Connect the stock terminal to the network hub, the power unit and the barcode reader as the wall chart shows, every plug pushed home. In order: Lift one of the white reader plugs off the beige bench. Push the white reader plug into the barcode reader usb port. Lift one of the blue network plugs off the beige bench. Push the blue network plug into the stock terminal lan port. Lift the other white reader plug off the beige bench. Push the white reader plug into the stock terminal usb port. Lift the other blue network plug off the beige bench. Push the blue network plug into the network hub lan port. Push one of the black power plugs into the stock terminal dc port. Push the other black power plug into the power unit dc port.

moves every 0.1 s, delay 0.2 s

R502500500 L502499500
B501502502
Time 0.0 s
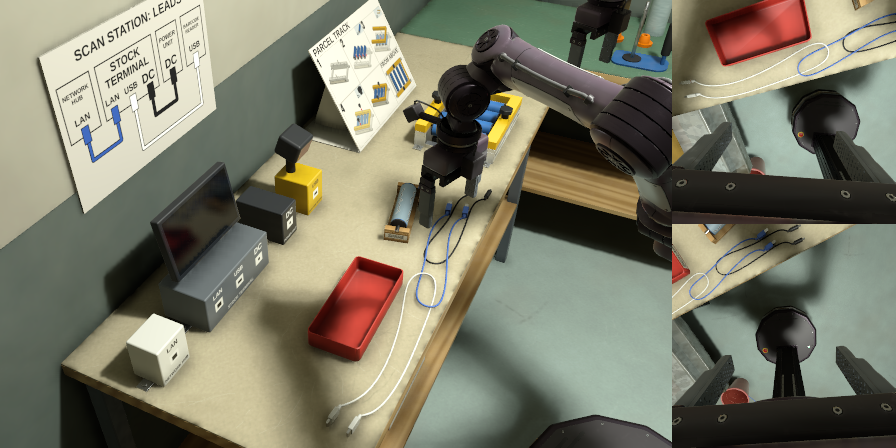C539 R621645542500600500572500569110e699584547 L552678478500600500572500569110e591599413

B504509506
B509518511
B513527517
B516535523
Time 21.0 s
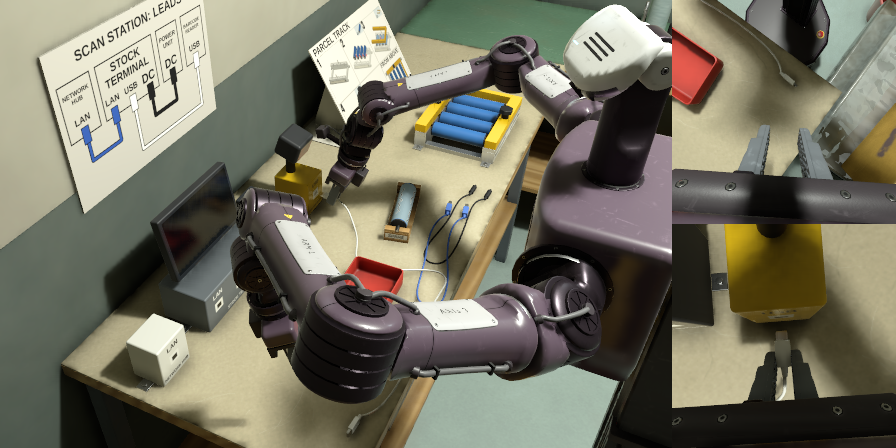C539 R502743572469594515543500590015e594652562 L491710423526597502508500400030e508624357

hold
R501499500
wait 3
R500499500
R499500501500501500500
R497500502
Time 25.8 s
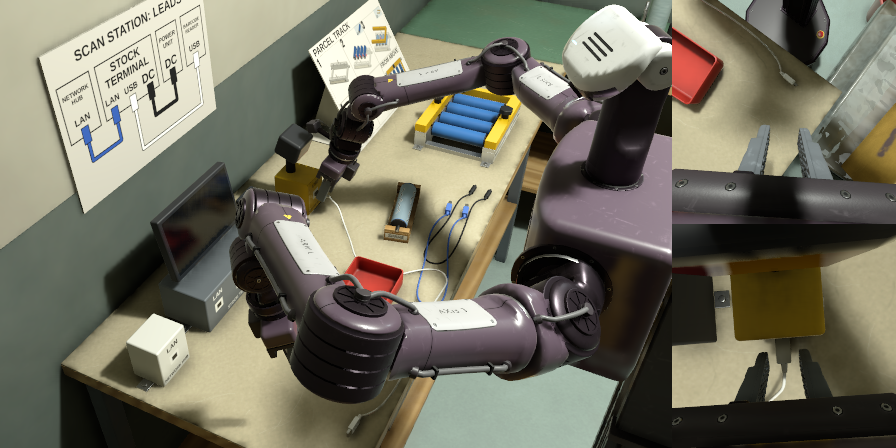C539 R498740575469594515543500590032e590652560 L491710423526597502508500400030e508624357

R531471494502484496500
R539486497504478495497e529489506
R543498499505474494500
R544504500504473494500
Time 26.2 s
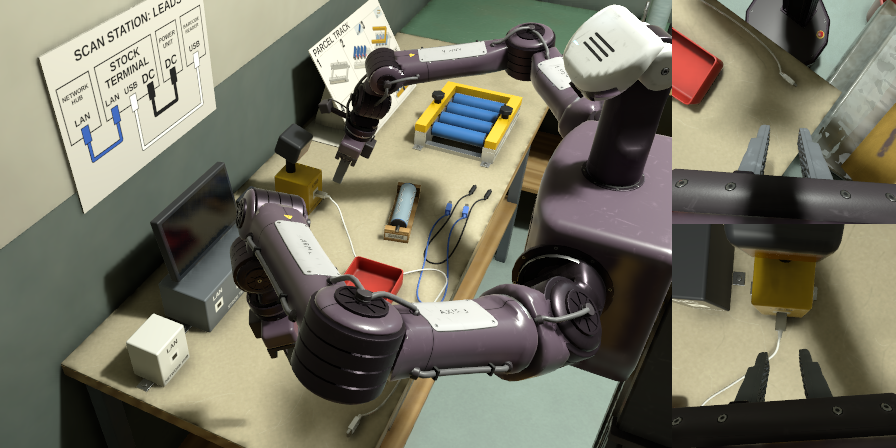C539 R509726573471595512524495597032e600646563 L491710423526597502508500400030e508624357

R544507500504473493500
R544507500505473493500
R543506500505473494500
R544507500505473494500
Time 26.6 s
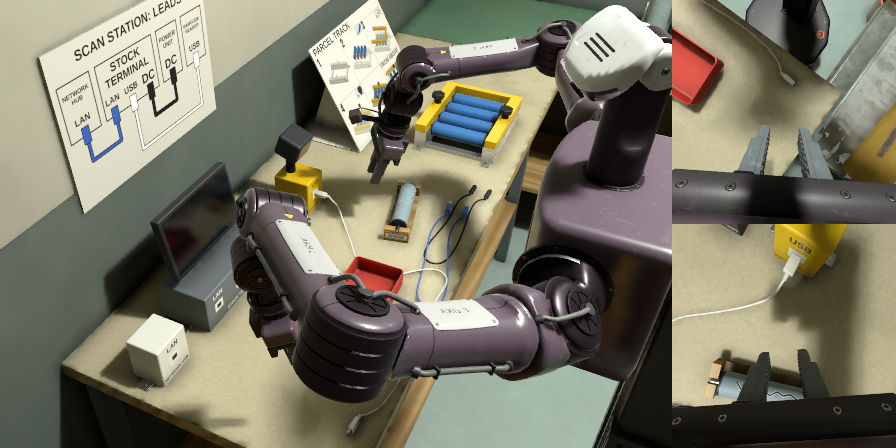C539 R528728573476597508482488598029e616645565 L491710423526597502508500400030e508624357

R543507500505473493500
R543507500505474493500
R543506501505474494500
R543506501505473494500
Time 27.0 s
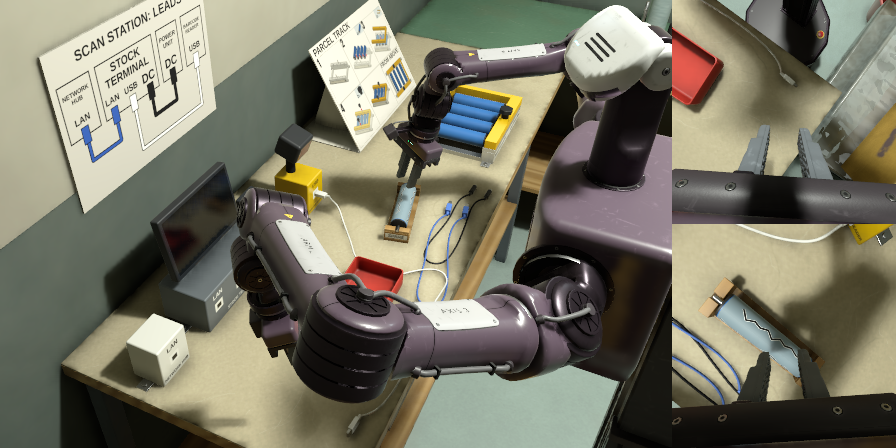C539 R549732573483598507439484578029e633649564 L491710423526597502508500400030e508624357

R543508500504473493500
R542510500503474493500
R537515500501478493500
R531518499498482494500
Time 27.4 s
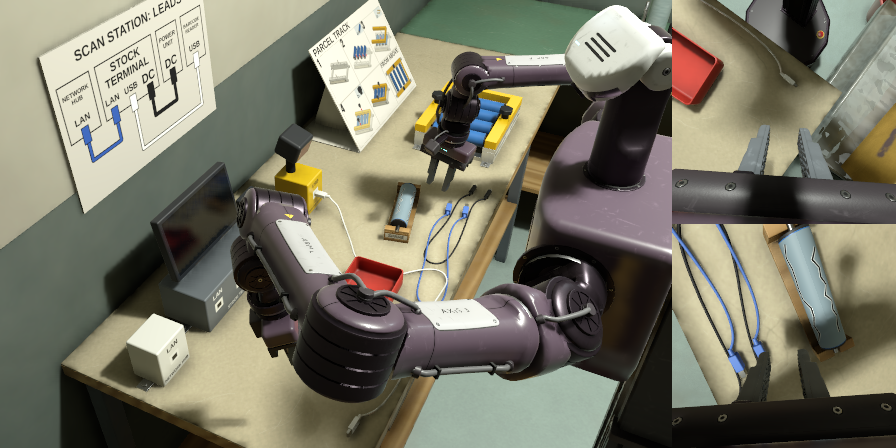C539 R566735574489599507414487550029e644653561 L491710423526597502508500400030e508624357

R524519498496486494500
R518516498496490495500
R510509499498494497500
R504502499
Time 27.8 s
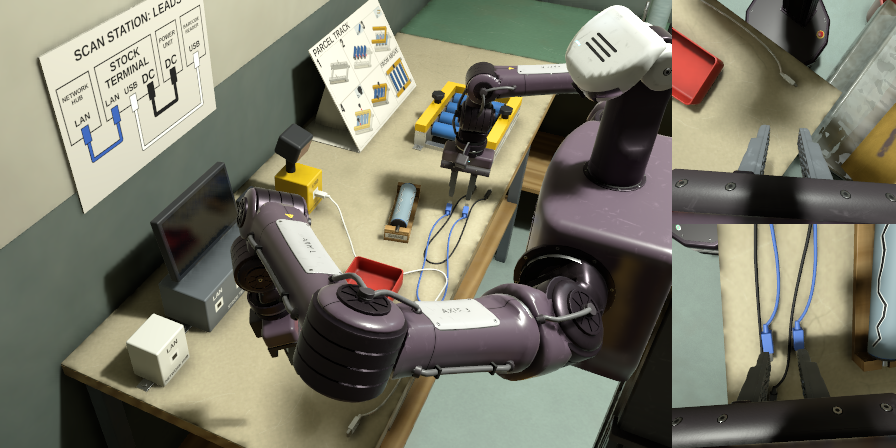C539 R578743574497600501404496527029e650656559 L491710423526597502508500400030e508624358

hold
hold
hold
hold
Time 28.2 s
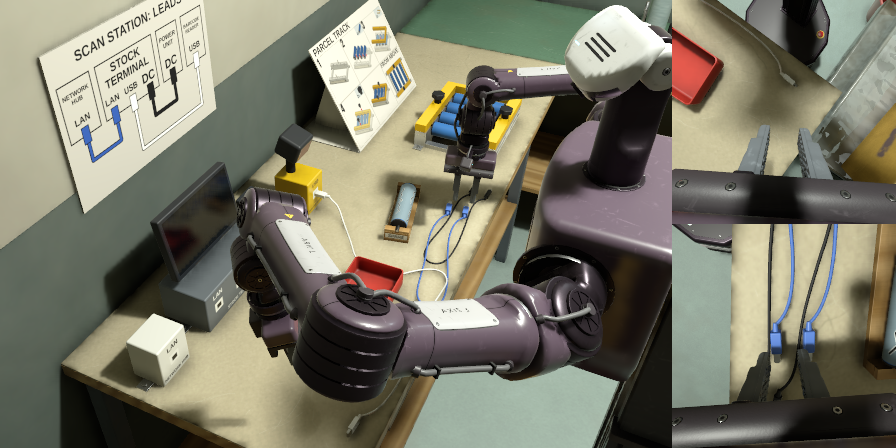C539 R580744574498600500403498523029e650656559 L491710423526597502508500400030e508624357

hold
R500499499
hold
R500499499
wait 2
R506499501500503499500
R510501503500504498500
R508506502500503499500
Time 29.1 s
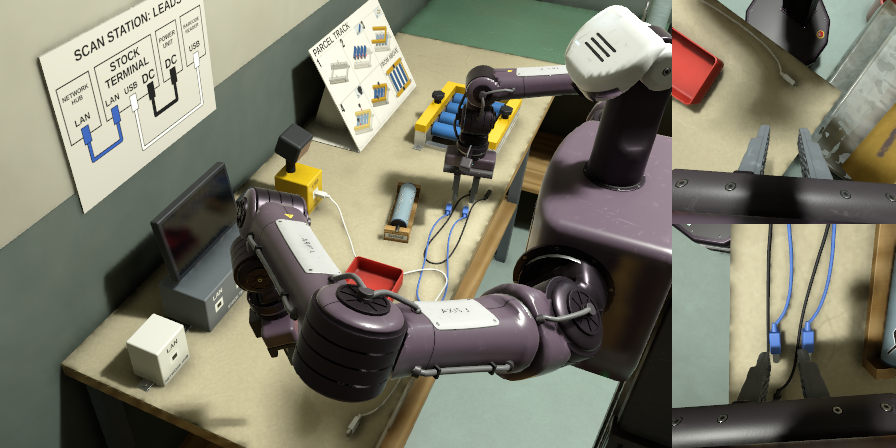C539 R580744574498600500403498524029e650656559 L491710423526597502508500400030e508624357

R504512500
R501515499
R500514499
R500508499
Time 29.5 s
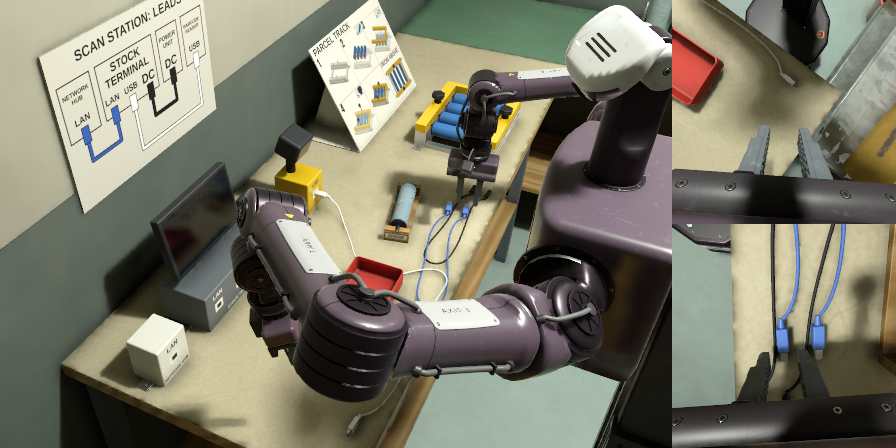C539 R582749575500600500404500528029e650656559 L491710423526597502508500400030e508624357

hold
hold
R501498498500500500471
hold
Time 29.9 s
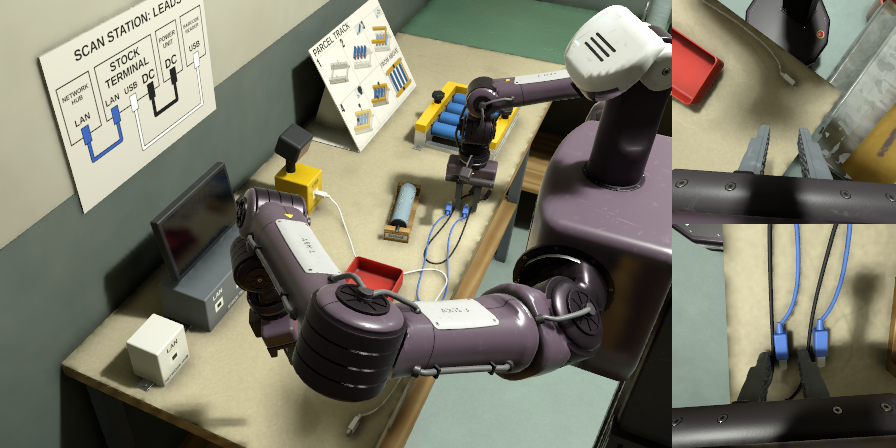C539 R582752575500600500404500528029e650656559 L491710423526597502508500400030e508624357

hold
hold
hold
hold
